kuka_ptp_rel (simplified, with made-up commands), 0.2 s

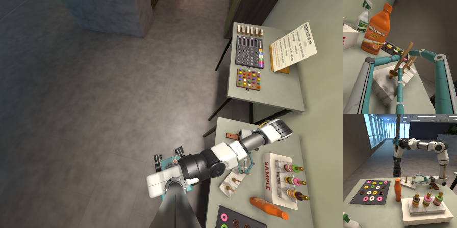R joints -36 101 -50 83 -54 99 76, -116 -516 103, -87 50 3, 50 87 0, 37, tips 0 -6 200, 29 17 199, -29 18 199. Torso joints 263. Base. Camera 128 -28 1038, 35 -10 -93, -29 -96 -1

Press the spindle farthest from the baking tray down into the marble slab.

PTP_REL {A1 0.10, A2 1.14, A3 -0.93, A4 0.87, A5 0.75, A6 -0.58, A7 -0.44}
GRIP(36.3)
